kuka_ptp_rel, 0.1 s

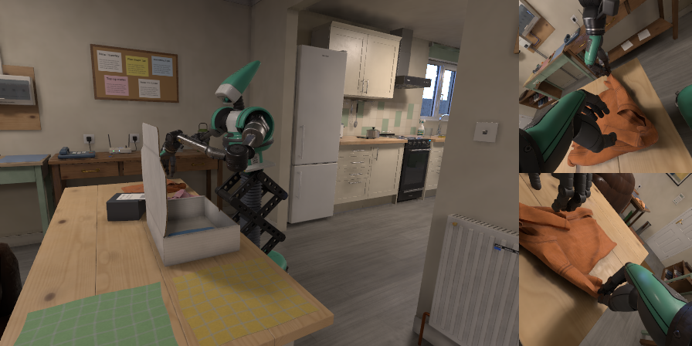R joints 40 57 -44 123 45 -66 30, 472 -155 835, -1 0 -100, 91 42 -1, 0, tips 16 41 125, 22 53 126, 7 52 126, -13 47 122, -28 49 109. L joints 62 45 -56 111 80 -69 -19, 459 56 889, -1 0 -100, -28 96 0, 38, tips 15 -20 124, 21 -73 125, 4 -73 125, -13 -74 122, -28 -76 109. Torso joints 220. Base. Camera 721 1510 1205, -46 -86 -21, -88 46 3

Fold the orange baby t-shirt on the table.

L: PTP_REL {A1 0.57, A2 -1.14, A3 0.06, A4 -2.57, A5 2.42, A6 -1.38, A7 -5.19}
L: GRIP(38.1)
